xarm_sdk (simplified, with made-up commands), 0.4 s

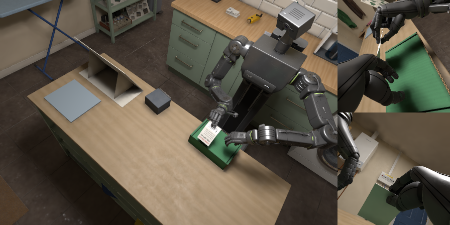R 528 -39 1014, 90 16 -41, 43 -12 89, 0, tips 13 36 103, 19 44 105, 5 44 104, -9 36 47, -18 35 43. L 521 83 980, 0 0 -100, -27 96 0, 26, tips 13 -20 105, 18 -59 106, 4 -59 105, -10 -59 102, -23 -61 92. Base. Camera 1200 66 1918, -51 -30 -81, -63 77 12
right.set_servo_cartesian([527.8, -38.6, 1013.8, 114.7, -10.0, 95.8])
right.set_gripper_position(0)
right.move_thumb(12.8, 35.6, 103.5)
right.move_index(19.1, 43.6, 105.1)
right.move_middle(4.9, 44.1, 104.2)
right.move_ring(-8.6, 35.9, 47.0)
right.move_little(-18.3, 35.2, 42.6)
left.set_servo_cartesian([520.8, 82.9, 980.3, 179.8, 0.2, -164.2])
left.set_gripper_position(275)
left.move_thumb(12.6, -20.3, 104.6)
left.move_index(17.6, -59.1, 105.7)
left.move_middle(3.6, -59.0, 105.4)
left.move_ring(-10.3, -58.9, 101.7)
left.move_little(-23.0, -61.1, 92.0)
base.move(0.0, 0.0, 0.0)

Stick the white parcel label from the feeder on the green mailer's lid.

right.set_servo_cartesian([533.6, -14.2, 1011.2, 114.7, -9.9, 96.2])
right.move_thumb(14.8, 48.0, 98.4)
right.move_index(17.3, 34.7, 101.2)
right.move_middle(4.5, 37.6, 100.7)
right.move_ring(-8.9, 35.3, 46.7)
right.move_little(-18.0, 35.2, 42.5)
left.set_servo_cartesian([521.0, 82.8, 979.9, 179.8, 0.2, -164.2])
left.set_gripper_position(272)
left.move_thumb(12.4, -20.1, 104.7)
left.move_middle(3.6, -58.2, 105.9)
left.move_ring(-10.3, -58.9, 101.8)
left.move_little(-22.9, -60.9, 92.0)
base.move(0.0, 0.2, 0.0)
